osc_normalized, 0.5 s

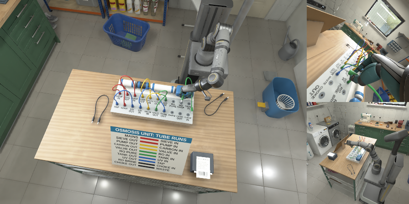R 525 -160 236, 10 -16 -98, -7 -99 15, 3, tips 15 28 104, 13 49 106, 5 37 53. Base. Camera 1065 -273 1191, -45 -5 -89, -14 99 2

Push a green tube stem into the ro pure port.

[-0.242, -0.146, -0.369, 0.079, 0.816, 0.124, 1.00, 0.000, 0.000, 0.000, 0.000, 0.000, 0.000, 0.000, 0.000, 0.000, 0.000, 0.000, 0.000]
